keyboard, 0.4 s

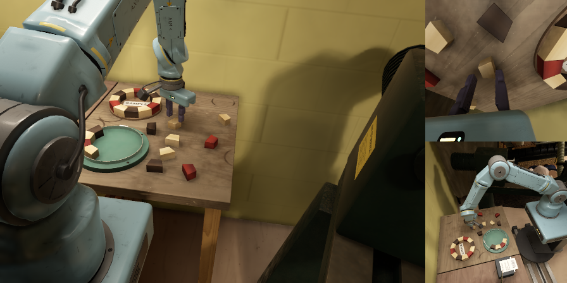R -88 470 795, 0 100 0, -81 0 59, 35. Camera 513, 5 58 81, 100 -8 0

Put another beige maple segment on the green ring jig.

> d2 f16 s2
